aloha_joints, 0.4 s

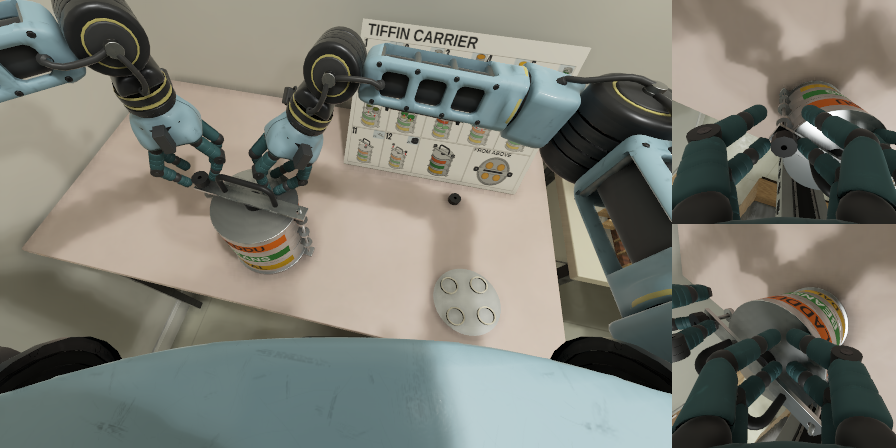R joints 82 17 -85 95 -82 65 -29, 406 111 175, -12 51 -85, 20 -83 -52, 4, tips 19 -10 131, 19 10 131, -19 10 131, -19 -10 132. L joints 109 62 -106 119 -81 87 -19, 414 231 194, 0 0 -100, 27 -96 0, 31, tips 19 24 131, 19 -24 131, -19 -21 130, -19 21 130. Torso joints 675. Base. Head 0 63. Camera 116 0 575, 45 0 -89, 0 -100 0
[1.910, 1.080, -1.846, 2.076, -1.421, 1.522, -0.327, 0.28, 0.019, 0.024, 0.131, 0.019, -0.024, 0.131, -0.019, -0.021, 0.130, -0.019, 0.021, 0.130, 1.439, 0.303, -1.487, 1.665, -1.438, 1.137, -0.509, 0.04, 0.019, -0.010, 0.131, 0.019, 0.010, 0.131, -0.019, 0.010, 0.131, -0.019, -0.010, 0.132, 0.675, 0.000, 0.000, 0.000, 0.000, 1.098]

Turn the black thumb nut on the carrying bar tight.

[1.927, 1.145, -1.856, 2.121, -1.428, 1.532, 0.562, 0.29, 0.019, 0.025, 0.131, 0.019, -0.025, 0.131, -0.019, -0.025, 0.131, -0.019, 0.023, 0.130, 1.433, 0.299, -1.492, 1.658, -1.441, 1.134, -0.513, 0.10, 0.019, -0.010, 0.131, 0.019, 0.018, 0.134, -0.019, 0.020, 0.135, -0.019, -0.010, 0.131, 0.675, 0.000, 0.000, 0.000, -0.001, 1.095]
